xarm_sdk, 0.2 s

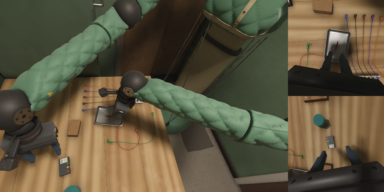R 1042 -61 115, 10 23 -97, 92 -40 0, 60. L 762 -62 79, 17 -20 -97, -77 -64 0, 23. Camera 960 162 636, -51 -29 -81, -69 69 19
right.set_servo_cartesian([1041.5, -61.1, 115.1, 180.0, -14.8, 66.5])
right.set_gripper_position(465)
left.set_servo_cartesian([761.5, -62.2, 79.2, -179.7, -15.0, -50.1])
left.set_gripper_position(182)

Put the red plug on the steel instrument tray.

right.set_servo_cartesian([1042.0, -61.0, 115.0, 180.0, -14.8, 66.4])
left.set_servo_cartesian([759.7, -59.5, 94.5, -179.9, -14.9, -50.0])
